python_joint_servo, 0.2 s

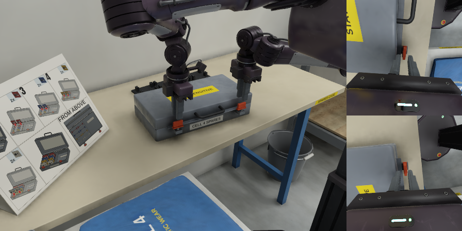R joints 14 7 -63 102 53 -110 105, 343 26 109, 0 0 -100, -100 7 0, 18. L joints 69 69 -98 116 -69 -18 40, 357 288 109, 0 0 -100, -100 7 0, 17. Torso joints 883. Base. Camera -371 738 638, 73 -43 -53, -51 -86 0
right.servo_j([0.240, 0.127, -1.106, 1.787, 0.929, -1.914, 1.830])
right.gripper.move(0.018)
left.servo_j([1.210, 1.197, -1.702, 2.021, -1.197, -0.320, 0.704])
left.gripper.move(0.017)
torso.move(0.883)
base.move(0.000, 0.000, 0.000)

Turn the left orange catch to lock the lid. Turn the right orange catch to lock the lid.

right.servo_j([0.223, 0.124, -1.103, 1.777, 0.933, -1.893, 1.821])
left.servo_j([1.196, 1.188, -1.707, 2.007, -1.178, -0.329, 0.695])
